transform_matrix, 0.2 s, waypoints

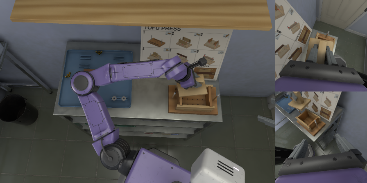R 506 -238 208, 22 73 -64, 96 -29 0, 94. L 494 74 212, 34 -53 -78, -84 -54 0, 26. Base. Camera 64 145 1048, 31 16 -94, 44 -90 -1
right matrix: 0.191 0.956 0.224 0.506 0.615 -0.295 0.732 -0.238 0.765 -0.002 -0.644 0.208; gripper: 0.094
left matrix: 0.416 -0.844 0.338 0.494 -0.655 -0.536 -0.533 0.074 0.631 0.000 -0.776 0.212; gripper: 0.026
base: 0.000 0.000 0.000

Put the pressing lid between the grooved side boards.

right matrix: 0.191 0.956 0.224 0.506 0.614 -0.294 0.732 -0.238 0.766 -0.002 -0.643 0.208
left matrix: 0.325 -0.907 0.269 0.494 -0.698 -0.421 -0.579 0.035 0.638 0.000 -0.770 0.187; gripper: 0.000
